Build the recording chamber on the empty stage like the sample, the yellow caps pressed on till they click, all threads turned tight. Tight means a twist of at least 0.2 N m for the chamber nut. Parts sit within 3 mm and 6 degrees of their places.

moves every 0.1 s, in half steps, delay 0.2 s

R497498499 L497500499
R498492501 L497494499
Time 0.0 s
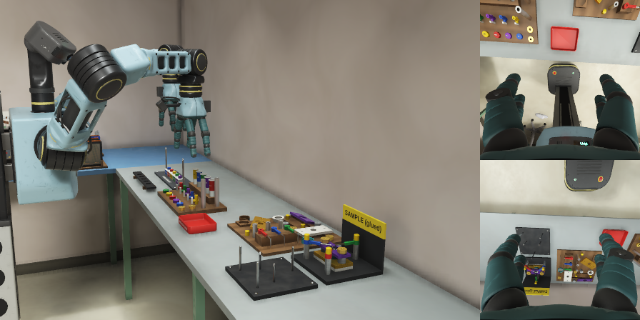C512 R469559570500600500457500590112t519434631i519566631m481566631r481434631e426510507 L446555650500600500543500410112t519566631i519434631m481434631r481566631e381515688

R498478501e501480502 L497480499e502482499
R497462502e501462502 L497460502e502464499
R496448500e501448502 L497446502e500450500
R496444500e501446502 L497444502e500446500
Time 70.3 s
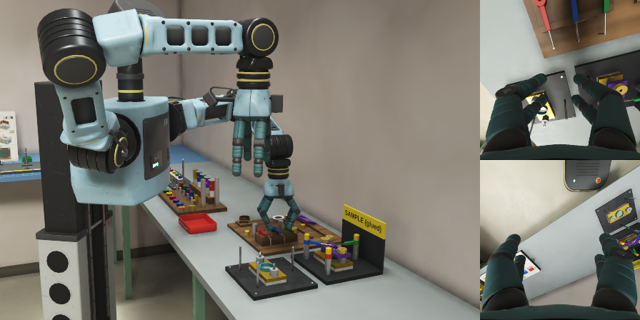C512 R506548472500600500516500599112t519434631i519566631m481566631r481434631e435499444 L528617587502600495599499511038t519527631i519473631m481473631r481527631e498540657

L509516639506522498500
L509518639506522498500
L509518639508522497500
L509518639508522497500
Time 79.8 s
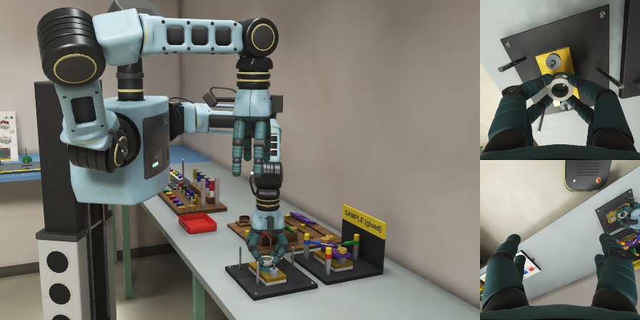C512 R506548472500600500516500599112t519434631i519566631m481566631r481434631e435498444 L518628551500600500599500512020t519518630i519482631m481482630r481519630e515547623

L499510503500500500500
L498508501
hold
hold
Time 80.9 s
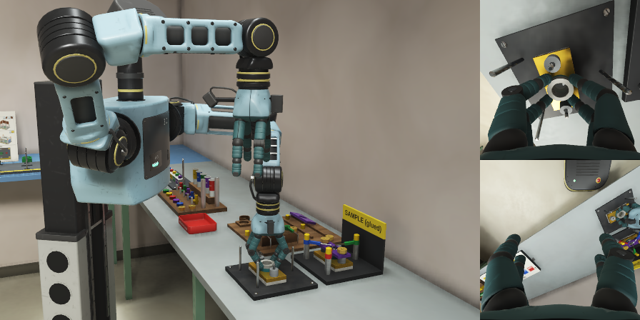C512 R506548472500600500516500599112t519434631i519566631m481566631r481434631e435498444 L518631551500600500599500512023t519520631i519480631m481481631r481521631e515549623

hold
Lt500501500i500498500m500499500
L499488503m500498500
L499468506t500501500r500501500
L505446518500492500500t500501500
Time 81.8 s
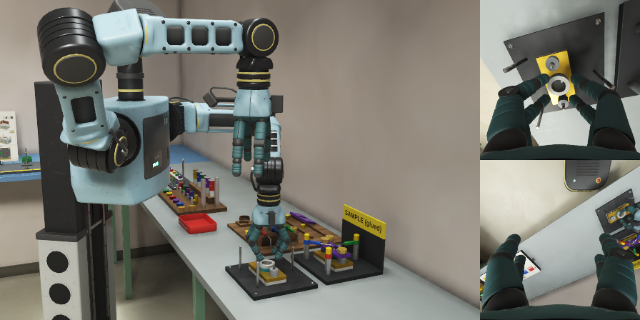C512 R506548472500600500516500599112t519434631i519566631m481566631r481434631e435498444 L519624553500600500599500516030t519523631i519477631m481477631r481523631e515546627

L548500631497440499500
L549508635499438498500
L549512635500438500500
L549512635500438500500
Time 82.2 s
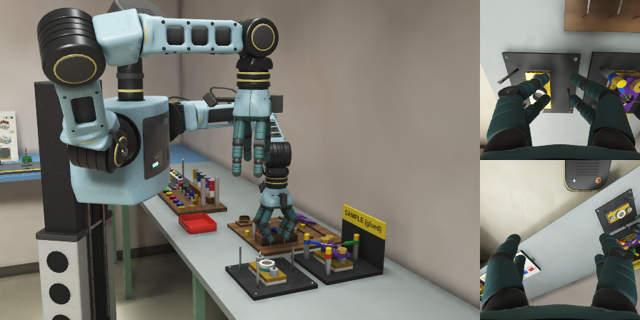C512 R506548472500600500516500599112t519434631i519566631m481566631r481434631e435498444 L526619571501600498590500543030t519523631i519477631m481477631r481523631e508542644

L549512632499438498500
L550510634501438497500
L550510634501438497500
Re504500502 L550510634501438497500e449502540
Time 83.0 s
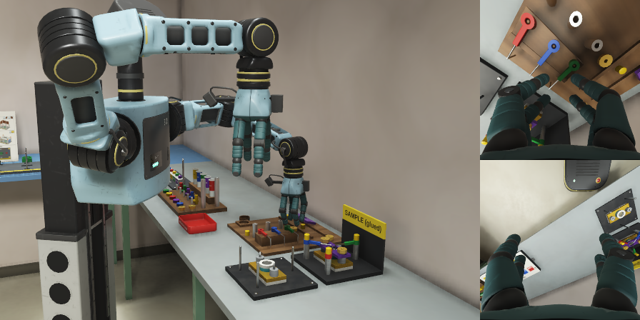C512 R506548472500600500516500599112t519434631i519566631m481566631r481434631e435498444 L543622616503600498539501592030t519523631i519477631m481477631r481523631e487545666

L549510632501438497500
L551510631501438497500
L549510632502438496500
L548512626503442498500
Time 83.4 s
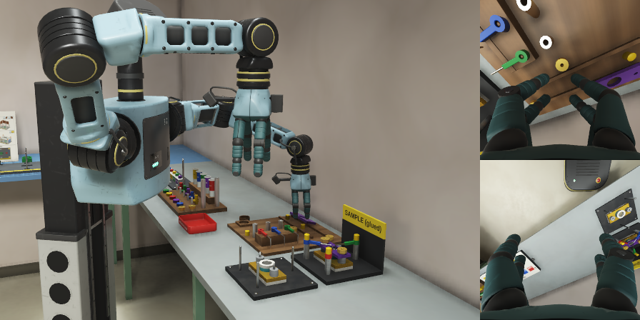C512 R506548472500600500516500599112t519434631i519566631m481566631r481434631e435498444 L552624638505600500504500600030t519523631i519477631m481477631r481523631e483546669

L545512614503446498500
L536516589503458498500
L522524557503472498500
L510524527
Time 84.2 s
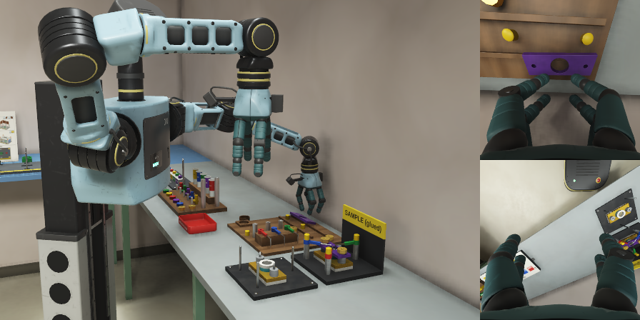C512 R506548472500600500516500599112t519434631i519566631m481566631r481434631e435498444 L563630667505600503458499591030t519523631i519477631m481477631r481523631e488549666

hold
L499498498
L500498496
hold
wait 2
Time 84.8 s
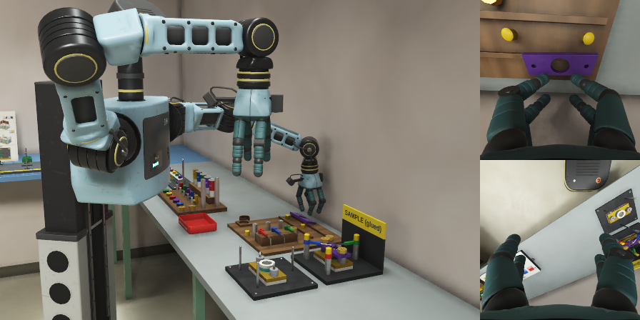C512 R506548472500600500516500599112t519434631i519566631m481566631r481434631e435498444 L563631667506600504459499591030t519523631i519477631m481477631r481523631e488549666

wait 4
Lt500513500i500487500m500487500r500513500
Lt500525500i500475500m500476500r500525500
Lt500535500i500465500m500465500r500535500
Lt500533500i500466500m500466500r500534500
hold
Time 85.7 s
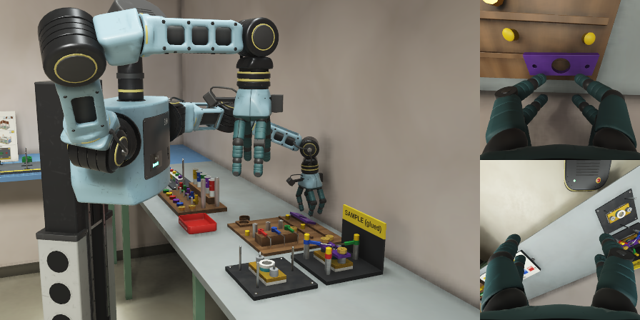C512 R506548472500600500516500599112t519434631i519566631m481566631r481434631e435498444 L563631667506600504459499591049t519534631i519468631m481468631r481532631e488549666

Li500487499
hold
hold
hold
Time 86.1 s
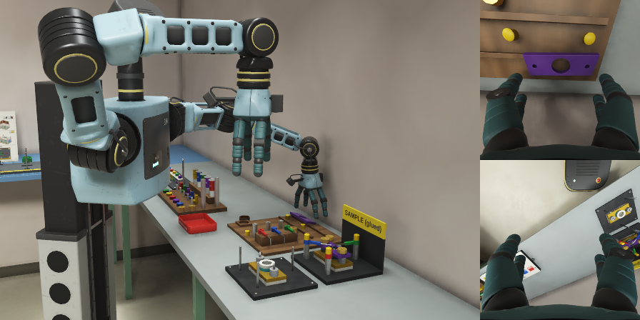C512 R506548472500600500516500599112t519434631i519566631m481566631r481434631e435498444 L563631667506600504459499591112t519566631i519435632m481436631r481565631e488549666

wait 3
L494502499
L489510498e498494501
L485518495
L488522496502498499500
L488522496
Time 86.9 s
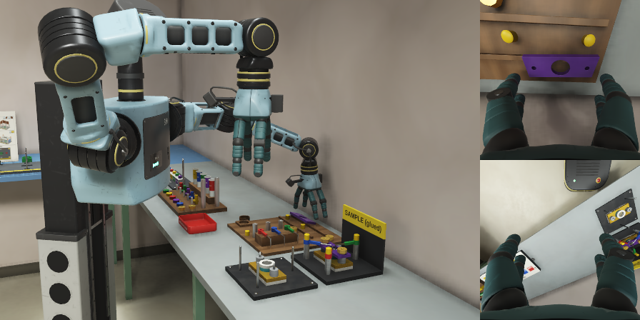C512 R506548472500600500516500599112t519434631i519566631m481566631r481434631e435498444 L562632667506600504459499591112t519567631i519434631m481434631r481566631e488549666

L491518497
L493514497500500500500
hold
hold
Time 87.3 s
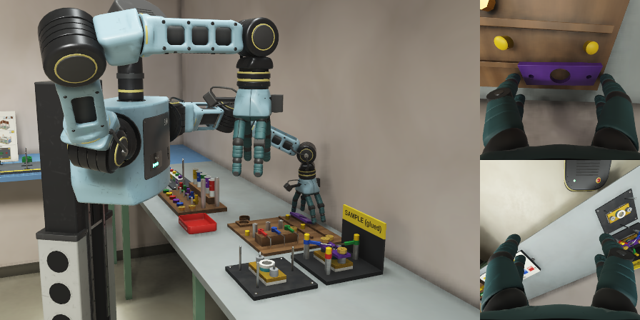C512 R506548472500600500516500599112t519434631i519566631m481566631r481434631e435498444 L561635666506600504458499591112t519567631i519434631m481434631r481566631e487549666

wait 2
Lt500495500i500505500m500505500r500495500
hold
Lr500495500
Lm500504500r500495500
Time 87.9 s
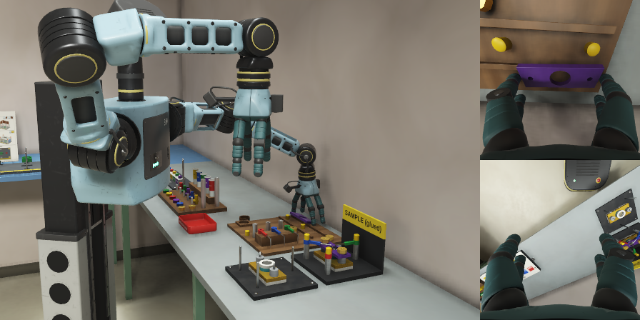C512 R506548472500600500516500599112t519434631i519566631m481566631r481434631e435498444 L561636666506600504458499591112t519564631i519436631m481436631r481564631e488549666

Lt500501500i500499500m500504500r500495500
Lt500495502i500508503m500506502r500493502
Lt500485503i500523504m500520503r500480503
Lt500475503i500538503m500534502r500467502
L497494499t500473503i500540502m500535500r500466500
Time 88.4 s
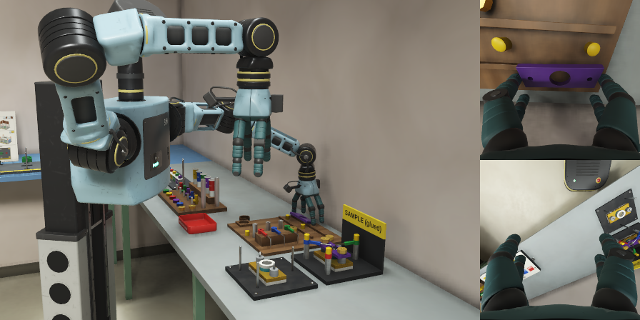C512 R506548472500600500516500599112t519434631i519566631m481566631r481434631e435498444 L561636666506600504458499591109t519563631i519437631m481442632r481557631e488549666

L497488499t500473501i500541500m500526497r500474497
L497476499502504499500t500477502i500536501m500509498r500491498
L496464498501508497500t500484502i500526503m500491501r500509501
L494462490501524494500t500489502i500520503m500480502r500520502
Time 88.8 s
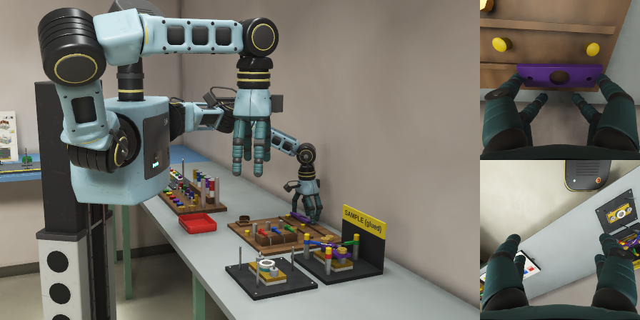C512 R506548472500600500516500599112t519434631i519566631m481566631r481434631e435498444 L561636666506600504458499591104t519559632i519439632m481475634r481524633e487549666

L489470486502546492500t500492502i500516503m500478501r500522501
L483482478503568486500t500494501i500512502m500481499r500519499
L482490476501584483500t500496501i500510502m500485498r500514498
L480494472499592479500t500494501i500511502m500492499r500508499
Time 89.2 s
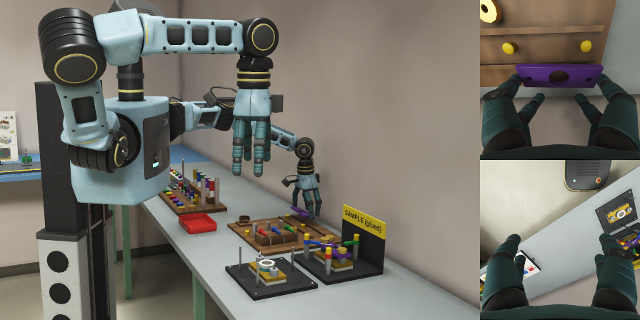C512 R506548472500600500516500599112t519434631i519566631m481566631r481434631e435498444 L560630665509600504469499595105t519559631i519438631m481463634r481536634e484548669

L480496472496596479500t500490502i500517503m500501500r500499500
L480496472493596481500t500486503i500522504m500510501r500490501
L480498472491596482500t500484503i500526503m500514501r500486501
L481498474489592483500i500524504m500510501r500490501
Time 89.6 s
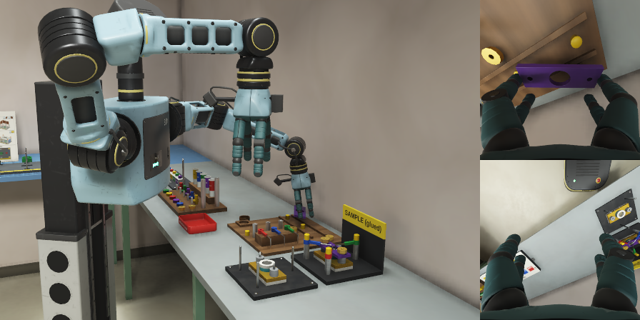C512 R506548472500600500516500599112t519434631i519566631m481566631r481434631e435498444 L558629661520598497519500598106t519560631i519439631m481451633r481548633e476548673

L483502478489584486500t500488502i500520503m500502500r500499500
L486506483491566489500t500491502i500515503m500493500r500507500
L491516489494542494500t500493502i500512503m500489499r500511499
L496522493t500495502i500509502m500488499r500512499
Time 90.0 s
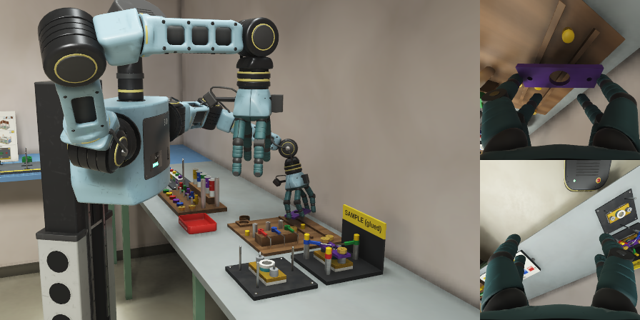C512 R506548472500600500516500599112t519434631i519566631m481566631r481434631e435498444 L555629656523595479566500575105t519560631i519439631m481462634r481537634e471548674

L498520497499508498500m500491499r500509499
L497514499t500491502i500515503m500501500r500500501
L497508499t500484503i500525504m500514501r500486501
L497506499t500475503i500538502m500528499r500472499
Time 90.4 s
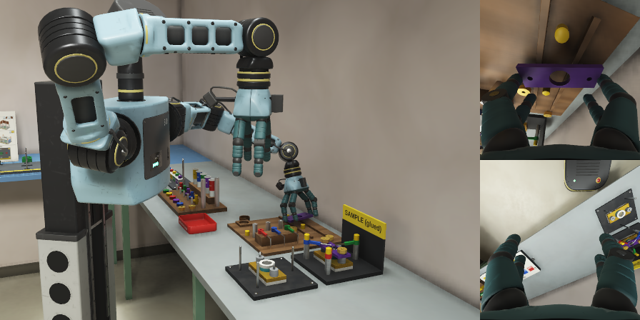C512 R506548472500600500516500599112t519434631i519566631m481566631r481434631e435498444 L554633654521594472579501561106t519561631i519438631m481451633r481549633e473549674

Lt500474502i500542501m500528498r500472497
Lt500473502i500540501m500519497
Lt500481502i500531503m500499500r500501500
Lt500486502i500524503m500486501r500514501
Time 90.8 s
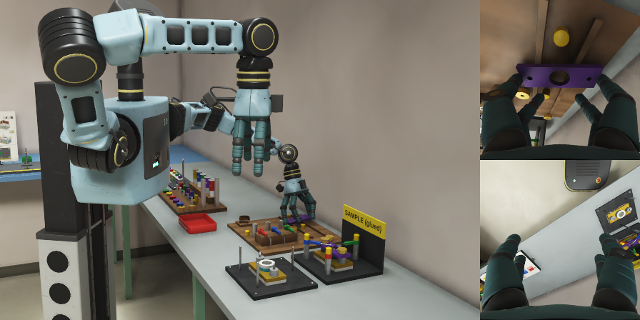C512 R506548472500600500516500599112t519434631i519566631m481566631r481434631e435498444 L554634655521594472579500561104t519559631i519439631m481471634r481529633e473549674

Lt500490502i500519503m500479502r500521502
Lt500493501i500512502m500487500r500513500
Lt500497501i500504501m500504500r500496500
Lt500501500i500499500m500513499r500487499
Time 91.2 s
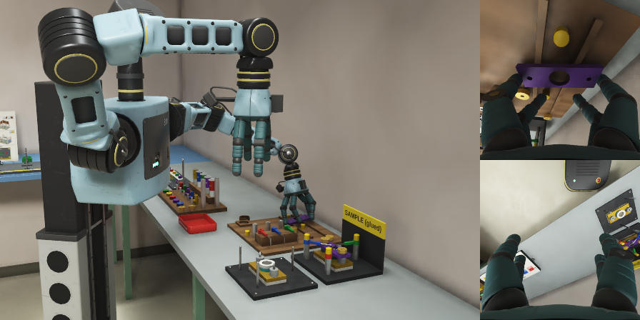C512 R506548472500600500516500599112t519434631i519566631m481566631r481434631e435498444 L554634655521594472579500561105t519559631i519439631m481467634r481533633e473549674

Lt500503500i500497500m500510499r500490499
Lt500504501i500496501m500503499r500497499
Lt500506500m500478498r500523498
Lt500504500m500463498r500537498
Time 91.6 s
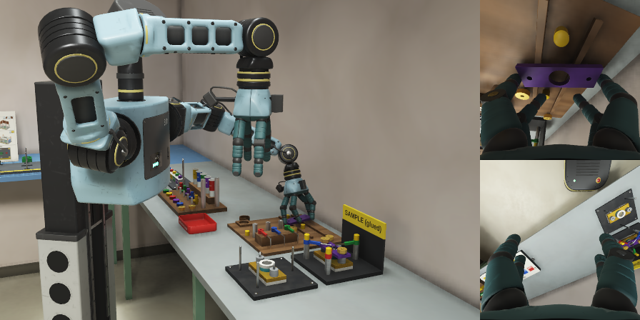C512 R506548472500600500516500599112t519434631i519566631m481566631r481434631e435498444 L554634655521594472579500561109t519561630i519436630m481471633r481528633e473549674

Lm500465498r500535498
Li500501500r500523498
Lt500499500
L497496499
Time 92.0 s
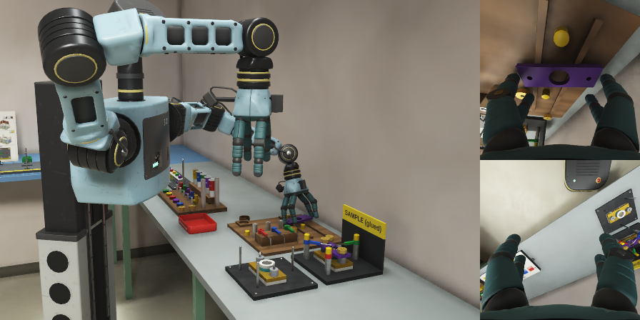C512 R506548472500600500516500599112t519434631i519566631m481566631r481434631e435498444 L554634655521594472579500561112t519567631i519433631m481443633r481556632e473549674

L497484499m500499500r500501500
L497470499
L499464498
L499466498
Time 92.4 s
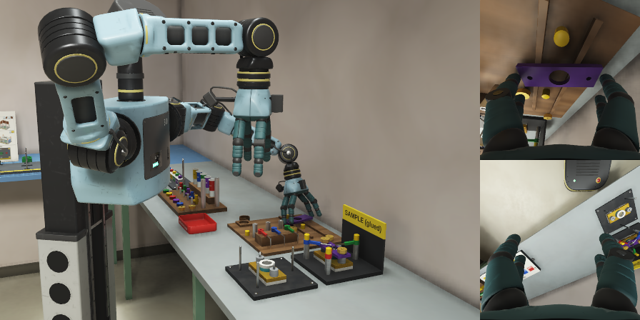C512 R506548472500600500516500599112t519434631i519566631m481566631r481434631e435498444 L554634655521594472579500561112t519566631i519434631m481434631r481566631e473549674

L499478498
hold
hold
hold
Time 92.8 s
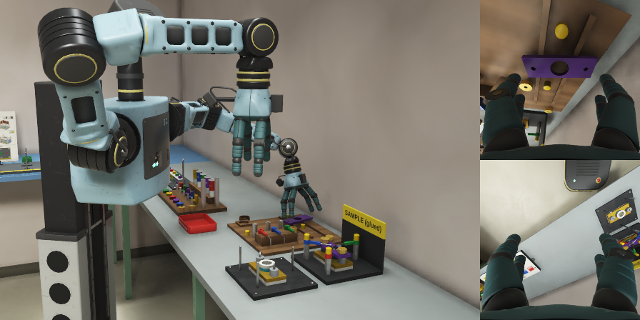C512 R506548472500600500516500599112t519434631i519566631m481566631r481434631e435498444 L554629654521594472579500561112t519566631i519434631m481434631r481566631e471548675

L497478499t500494501i500506500m500506500r500494500
L497456499t500487500i500512500m500512500r500488500
L497424499i500512500r500488500
L497402499t500489500i500511500m500511500r500489500
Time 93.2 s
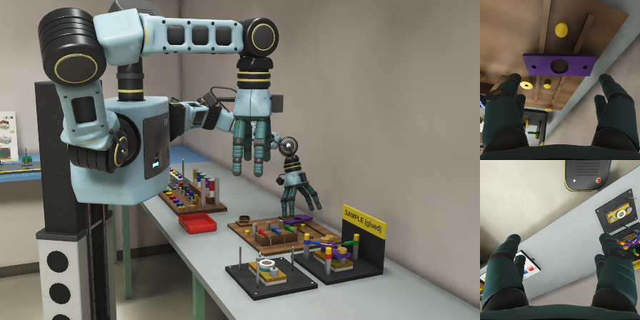C512 R506548472500600500516500599112t519434631i519566631m481566631r481434631e435498444 L554627655521594472579500561110t519563631i519437631m481436632r481564631e471548675

L497388499t500488500i500511500m500510500r500489500
L499382498500502500500t500488500i500511500m500511500r500489500
L500382500501506502500t500488500i500511500m500510500r500489500
L498394501502516503500t500488500i500511500m500510500r500489500
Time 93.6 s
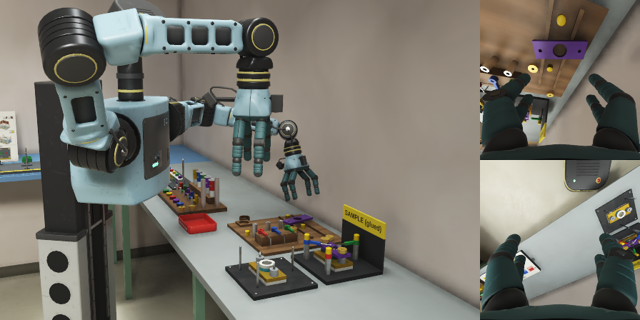C512 R506548472500600500516500599112t519434631i519566631m481566631r481434631e435498444 L554611655521594472579500561081t519547631i519450631m481449632r481550631e467547676

L500440504509542506500t500495500i500511500m500510500r500489500
L502492506514572507500t500495500i500505500m500511500r500490500
Re500500500 L504532509520592506500t500497500i500505500m500504500r500495500e561490477
L502546511522602505500i500504500m500504500r500496500
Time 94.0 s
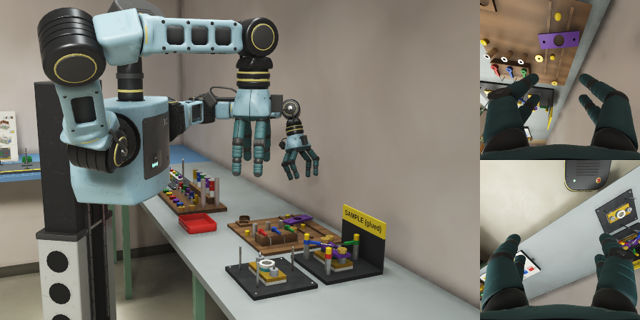C512 R506548472500600500516500599112t519434631i519566631m481566631r481434631e435498444 L554596655516595473587500550057t519536631i519463631m481461632r481538631e468545676

L501548513524602501500t500496499i500506499m500505499r500495499
L499548513524604497500t500490498i500517497m500516497r500484497
L499550510523604492500t499500500i500501500m500502500r500499500
L499552510522604490500
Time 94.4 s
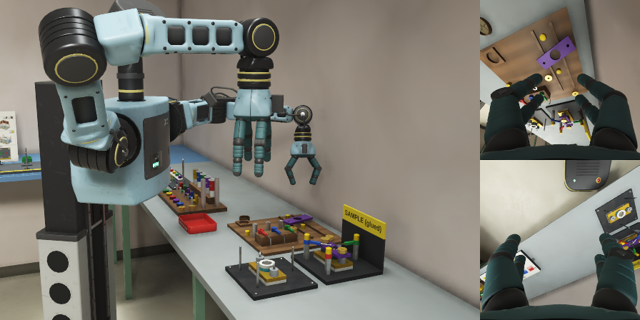C512 R506548472500600500516500599112t519434631i519566631m481566631r481434631e435498444 L554604657499598480600500494048t519532631i519468631m481467631r481532631e477544672

L499554510520602487500t500505501m500494501r500507501
L499560510519598485500
L498572508513572487500
L496584505507542493500
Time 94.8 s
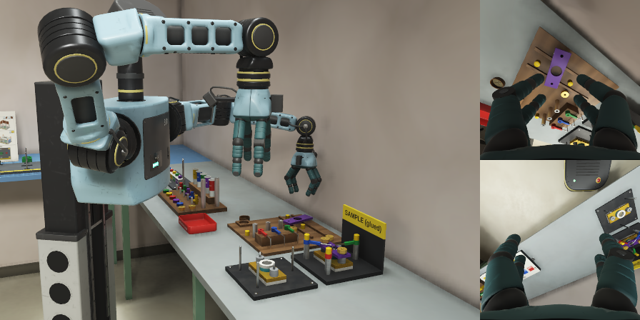C512 R506548472500600500516500599112t519434631i519566631m481566631r481434631e435498444 L555613660497600494579499439047t518532631i519469631m481469631r481531631e481545670

L497576502502518496500
L497558499
L499532498
hold
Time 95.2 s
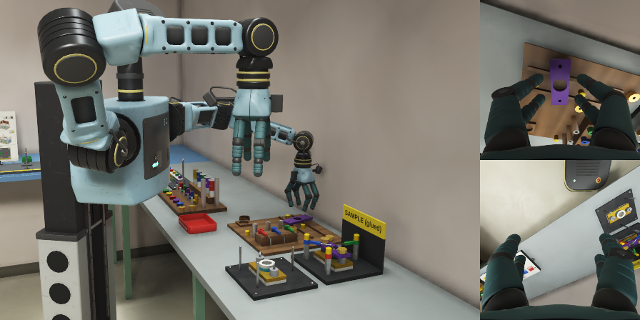C512 R506548472500600500516500599112t519434631i519566631m481566631r481434631e435498444 L554626661500600499561499421048t519532631i519468631m481468631r481532631e481548670

hold
hold
hold
hold
hold
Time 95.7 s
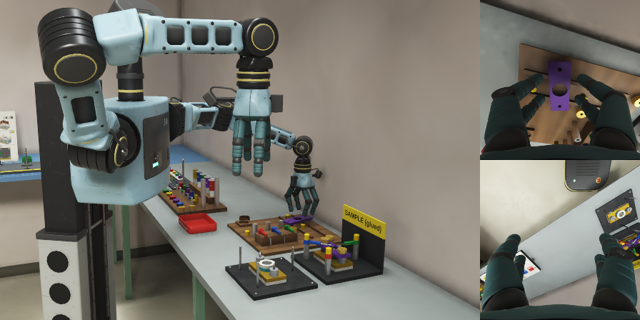C512 R506548472500600500516500599112t519434631i519566631m481566631r481434631e435498444 L555629661501600499561499420048t519532631i519468631m481468631r481532631e482549669

hold
Lt500499500i500501500m500501500r500499500
hold
L497504499
L497516499
L497526499503500501500
L500528500
L500526500e513500491
L499522498
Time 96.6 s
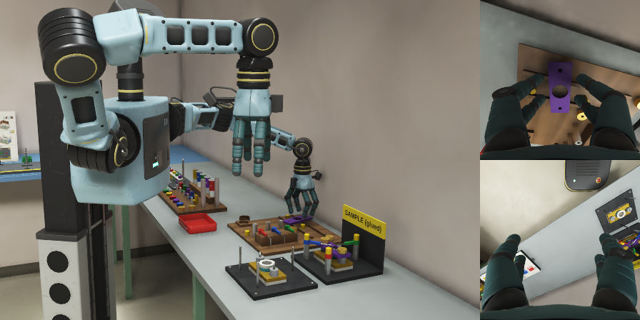C512 R506548472500600500516500599112t519434631i519566631m481566631r481434631e435498444 L554631661500600499561499420047t519531631i519468631m481469631r481531631e483549669

L499514498
hold
hold
hold
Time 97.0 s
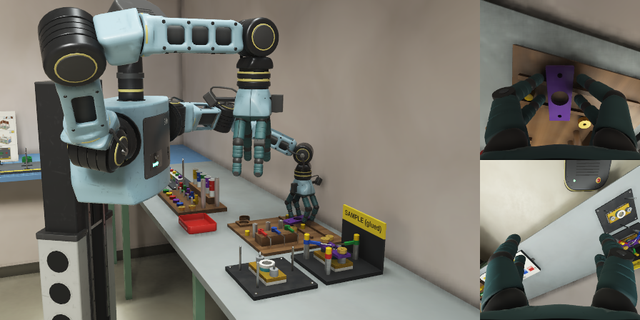C512 R506548472500600500516500599112t519434631i519566631m481566631r481434631e435498444 L555635661500600500561500420047t519531631i519468631m481469631r481531631e484550668

Lt500494500i500506500m500506500r500494500
Lt500498500i500503500m500503500r500497500
Lt500495499i500509498m500509498r500491498
Lt500490497i500515496m500515496r500485496
L497498499t500495500i500505500m500505500r500500501
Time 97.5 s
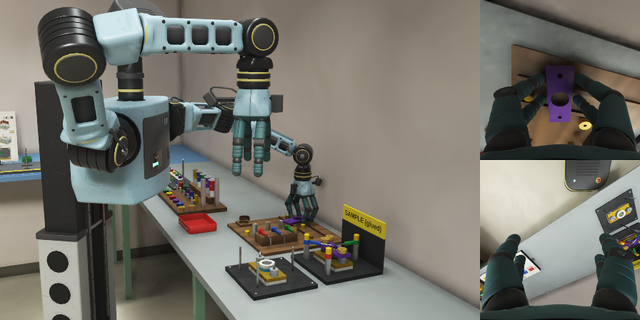C512 R506548472500600500516500599112t519434631i519566631m481566631r481434631e435498444 L555636661500600500561500420041t519528631i519471631m481472631r481528631e485550668

Lt500499500i500502500m500503500r500497500
Lt500495499i500509498m500509498r500491498
Lt500491497i500516495m500516495r500483495
Lt500490497i500517495m500517495r500483495
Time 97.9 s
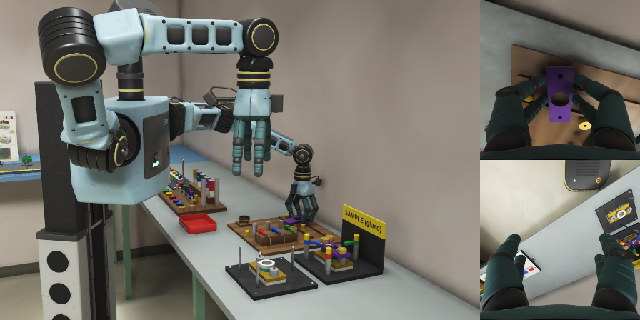C512 R506548472500600500516500599112t519434631i519566631m481566631r481434631e435498444 L555636661500600500561500420037t519527631i519474631m481474631r481527631e484550668

L497492499
L497482499
L498464497500498500500t500491498
L495450489500496500500
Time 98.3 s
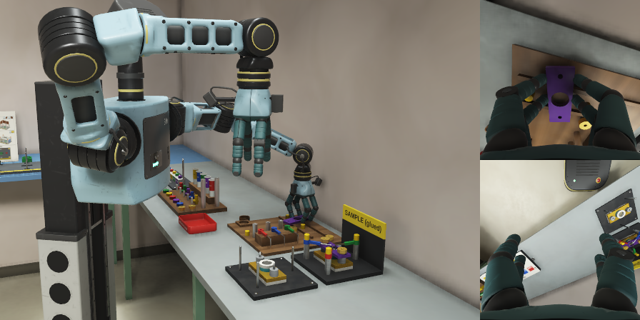C512 R506548472500600500516500599112t519434631i519566631m481566631r481434631e435498444 L555635661500600500561500420035t519526630i519475631m481475631r481526631e484550668

L486442464500486500500
L474442434500476500500
L464454404500466500500
L456470383498460501500
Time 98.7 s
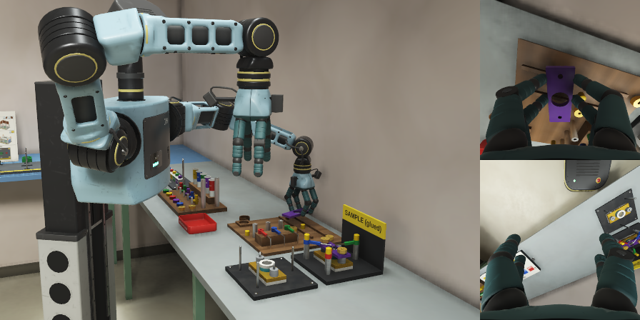C512 R506548472500600500516500599112t519434631i519566631m481566631r481434631e435498444 L554628658501600500564500423035t519526630i519475631m481475631r481526631e482548669

L451484372498456501500
L451490368498454501500
L450492366498452501500
Re503502501 L450492366498452501500e536494479
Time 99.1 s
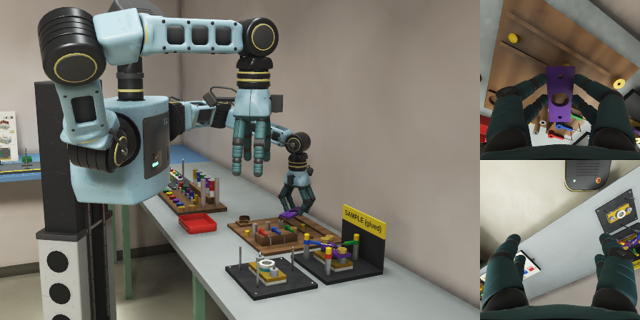C512 R506548472500600500516500599112t519434631i519566631m481566631r481434631e435498444 L547623639501600500580499440035t519526630i519475631m481475631r481526631e480547671

L450492366498452501500
L450492366498452501500
L450492366498452501500
L450492366498454501500
